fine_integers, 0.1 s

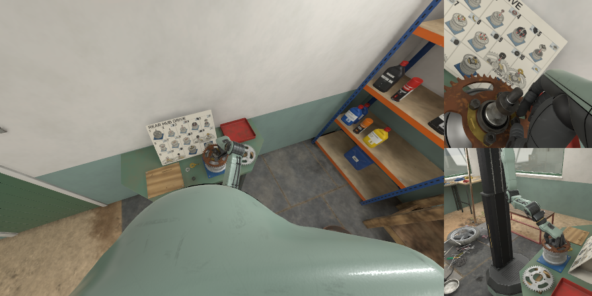R 598 -136 141, 8 1 -100, 99 14 8, 5, tips 22 39 129, 24 74 131, 8 52 89, -13 49 79. Base. Head -14 58. Camera 97 -17 993, 52 -13 -84, -24 -97 0
59759,-13625,14053,20235,23335,944,477,2239,3896,12881,2418,7361,13060,822,5205,8894,-1337,4862,7950,0,0,0,-2427,10064

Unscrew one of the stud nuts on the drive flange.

59771,-13640,14078,20208,23328,948,371,2234,4052,12880,2416,7213,13059,821,5253,8866,-1335,4862,7961,1,0,0,-2427,10064
